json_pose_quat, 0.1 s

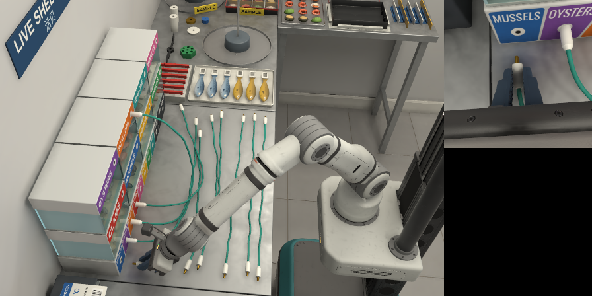R 696 345 35, 65 0 -76, 1 -100 1, 13. Base. Camera 423 950 1181, 6 -68 -73, -99 -10 1
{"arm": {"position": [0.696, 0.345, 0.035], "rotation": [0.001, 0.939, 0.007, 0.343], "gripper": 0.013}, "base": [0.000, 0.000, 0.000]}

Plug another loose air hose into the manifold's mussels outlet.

{"arm": {"position": [0.704, 0.343, 0.038], "gripper": 0.000}}
